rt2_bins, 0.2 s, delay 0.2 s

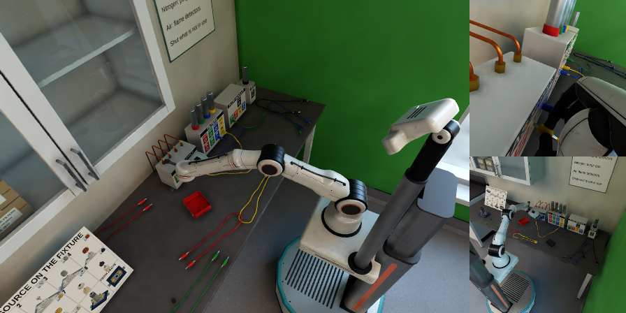R 846 53 884, 34 -10 -94, 4 -99 12, 0, tips 26 51 154, 26 80 156, 9 64 88, -14 62 79, -32 60 71. Base. Camera 72 743 2049, 39 -55 -73, -85 -51 -7

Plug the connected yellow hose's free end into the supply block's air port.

0 124 128 127 128 128 128 255 129 134 124 129 123 123 128 128 128 128 128 128 128 128 128 128 128 128
